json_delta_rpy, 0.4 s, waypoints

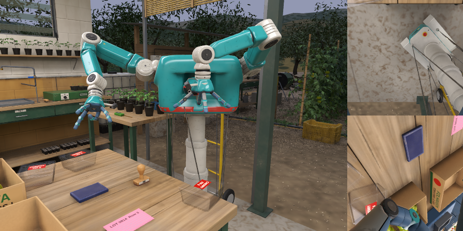R 364 -472 207, 62 4 -79, 76 -32 57, 61, tips 0 22 86, 82 0 118, 0 96 108, -82 0 118. L 418 -25 272, 0 0 -100, 0 -100 0, 126, tips 0 105 99, 104 0 101, 0 -104 101, -104 0 101. Camera 1351 -146 451, -98 1 -21, 1 100 0

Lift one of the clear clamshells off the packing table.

{"right": {"position": {"x": -107.4, "y": -41.3, "z": -59.4}, "rotation": {"roll": -7.5, "pitch": 23.1, "yaw": -18.6}, "thumb": {"thumb_x": 0.0, "thumb_y": 0.1, "thumb_z": 0.3}, "index": {"index_x": 0.3, "index_y": 0.0, "index_z": -0.2}, "middle": {"middle_x": 0.0, "middle_y": 0.4, "middle_z": -0.4}, "ring": {"ring_x": -0.3, "ring_y": 0.0, "ring_z": -0.2}}, "left": {"position": {"x": 0.0, "y": 0.1, "z": -0.2}, "rotation": {"roll": 0.0, "pitch": -0.1, "yaw": 0.0}, "thumb": {"thumb_x": 0.0, "thumb_y": 0.5, "thumb_z": -0.2}, "index": {"index_x": 1.7, "index_y": 0.0, "index_z": -1.4}, "middle": {"middle_x": 0.0, "middle_y": -1.7, "middle_z": -1.4}, "ring": {"ring_x": -1.7, "ring_y": 0.0, "ring_z": -1.4}}}
